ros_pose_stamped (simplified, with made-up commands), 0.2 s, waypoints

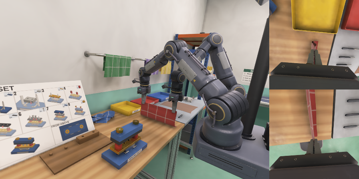R 335 -14 114, 0 -10 -99, 2 -99 10, 2. L 567 -10 114, 0 -10 -99, 1 -99 10, 2. Base. Camera 44 832 406, 58 -79 -20, -79 -60 9
right_pose: {position: {x: 0.3351, y: -0.0142, z: 0.1141}, orientation: {x: 0.999, y: 0.008, z: 0.001, w: 0.051}}
right_gripper: {position: 0.0022}
left_pose: {position: {x: 0.5674, y: -0.0099, z: 0.1135}, orientation: {x: 0.999, y: 0.006, z: -0.001, w: 0.051}}
left_gripper: {position: 0.0023}
base: {forward: 0.0000, left: 0.0000, turn_left: 0.000}

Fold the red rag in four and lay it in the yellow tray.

right_pose: {position: {x: 0.3353, y: 0.0013, z: 0.1015}, orientation: {x: 0.998, y: 0.008, z: -0.001, w: 0.070}}
right_gripper: {position: 0.0009}
left_pose: {position: {x: 0.5674, y: 0.0042, z: 0.1017}, orientation: {x: 0.997, y: 0.006, z: 0.000, w: 0.073}}
left_gripper: {position: 0.0000}
base: {forward: 0.0000, left: -0.0001, turn_left: 0.000}
